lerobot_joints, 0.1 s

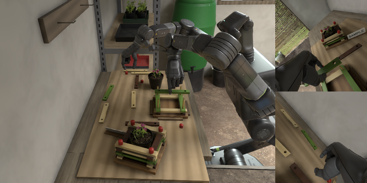R joints 132 42 -106 84 -88 61 -152, 662 -214 125, 0 0 -100, 97 25 0, 21, tips 15 22 125, 15 72 125, 6 43 74, -10 40 66, -21 40 59. L joints 155 10 -116 96 123 -110 155, 453 99 163, 0 0 -100, -2 -100 0, 7, tips 15 -32 124, 15 -63 126, 7 -45 62, -10 -42 56, -22 -42 50. Torso joints 119. Base. Camera 564 981 709, 4 -85 -53, -100 -3 -2
{"right_j1.pos": 132.5, "right_j2.pos": 42.3, "right_j3.pos": -105.9, "right_j4.pos": 83.6, "right_j5.pos": -87.7, "right_j6.pos": 61.4, "right_j7.pos": -151.6, "right_grip.pos": 22, "right_thumb_x.pos": 15.2, "right_thumb_y.pos": 21.7, "right_thumb_z.pos": 124.7, "right_index_x.pos": 15.1, "right_index_y.pos": 72.3, "right_index_z.pos": 125.4, "right_middle_x.pos": 6.2, "right_middle_y.pos": 43.1, "right_middle_z.pos": 73.9, "right_ring_x.pos": -10.0, "right_ring_y.pos": 40.0, "right_ring_z.pos": 65.8, "right_little_x.pos": -21.2, "right_little_y.pos": 39.5, "right_little_z.pos": 59.0, "left_j1.pos": 154.5, "left_j2.pos": 10.4, "left_j3.pos": -116.4, "left_j4.pos": 96.0, "left_j5.pos": 123.0, "left_j6.pos": -109.8, "left_j7.pos": 155.4, "left_grip.pos": 8, "left_thumb_x.pos": 15.0, "left_thumb_y.pos": -31.9, "left_thumb_z.pos": 124.1, "left_index_x.pos": 15.1, "left_index_y.pos": -63.2, "left_index_z.pos": 125.6, "left_middle_x.pos": 6.7, "left_middle_y.pos": -45.2, "left_middle_z.pos": 62.5, "left_ring_x.pos": -9.7, "left_ring_y.pos": -42.2, "left_ring_z.pos": 55.9, "left_little_x.pos": -22.0, "left_little_y.pos": -41.9, "left_little_z.pos": 50.5, "t1.pos": 119.3, "forward.pos": 0.0, "left.pos": 0.0, "turn_left.pos": 0.0}

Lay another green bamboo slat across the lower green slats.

{"right_j1.pos": 132.4, "right_j2.pos": 42.3, "right_j3.pos": -105.9, "right_j4.pos": 83.6, "right_j5.pos": -87.7, "right_j6.pos": 61.3, "right_j7.pos": -151.6, "right_grip.pos": 22, "right_thumb_x.pos": 15.3, "right_thumb_y.pos": 21.4, "right_thumb_z.pos": 124.7, "right_index_x.pos": 15.0, "right_index_y.pos": 72.8, "right_index_z.pos": 125.8, "right_middle_x.pos": 6.6, "right_middle_y.pos": 43.1, "right_middle_z.pos": 74.1, "right_ring_x.pos": -10.1, "right_ring_y.pos": 40.8, "right_ring_z.pos": 65.2, "right_little_x.pos": -21.7, "right_little_y.pos": 39.5, "right_little_z.pos": 58.4, "left_j1.pos": 154.0, "left_j2.pos": 10.4, "left_j3.pos": -116.5, "left_j4.pos": 96.5, "left_j5.pos": 122.6, "left_j6.pos": -109.1, "left_j7.pos": 155.7, "left_grip.pos": 0, "left_thumb_x.pos": 16.0, "left_thumb_y.pos": -48.2, "left_thumb_z.pos": 118.5, "left_index_x.pos": 17.9, "left_index_y.pos": -45.0, "left_index_z.pos": 119.3, "left_middle_x.pos": 6.6, "left_middle_y.pos": -45.2, "left_middle_z.pos": 62.4, "left_ring_x.pos": -9.8, "left_ring_y.pos": -41.9, "left_ring_z.pos": 56.1, "left_little_x.pos": -21.7, "left_little_y.pos": -41.9, "left_little_z.pos": 50.4, "t1.pos": 119.3, "forward.pos": 0.0, "left.pos": -0.1, "turn_left.pos": 0.0}
